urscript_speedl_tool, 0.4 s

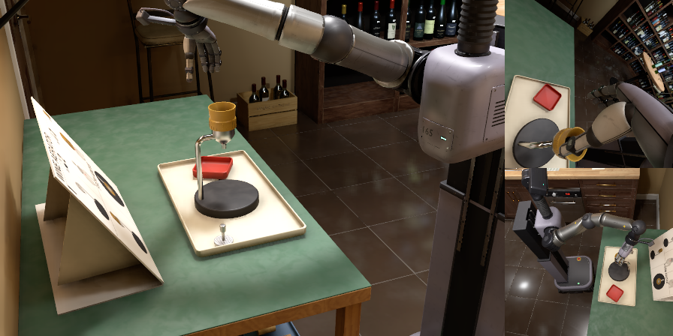R -123 356 1168, -3 100 -6, 33 7 94, 81, tips 12 -8 104, 18 86 105, 3 86 105, -11 87 102. Base. Camera 666, -1 45 89, 100 3 0

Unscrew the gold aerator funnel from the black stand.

speedl(in_tool([-0.052, 0.004, 0.028, 0.08, 0.09, 0.92]), a=5)
rq_move(0)
set_thumb([0.000, 0.000, 0.000])
set_index([0.000, 0.000, 0.000])
set_middle([0.000, 0.000, 0.000])
set_ring([0.000, 0.000, 0.000])
set_base([0.000, 0.000, 0.000])
